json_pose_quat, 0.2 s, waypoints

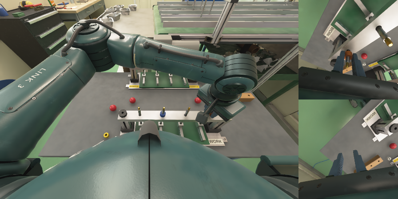R 239 -458 232, 0 0 -100, 48 87 0, 28. L 300 -229 157, 17 -30 -94, 87 49 0, 20. Base. Head 0 52. Camera 105 0 477, 62 0 -78, 0 -100 0
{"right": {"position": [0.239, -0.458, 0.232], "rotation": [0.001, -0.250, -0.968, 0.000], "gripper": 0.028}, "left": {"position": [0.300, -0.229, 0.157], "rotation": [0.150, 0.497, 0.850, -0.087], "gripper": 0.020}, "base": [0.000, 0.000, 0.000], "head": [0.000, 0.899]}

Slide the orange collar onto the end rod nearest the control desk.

{"right": {"position": [0.240, -0.458, 0.232], "rotation": [0.002, -0.251, -0.968, 0.000]}, "left": {"position": [0.300, -0.229, 0.151], "gripper": 0.000}}
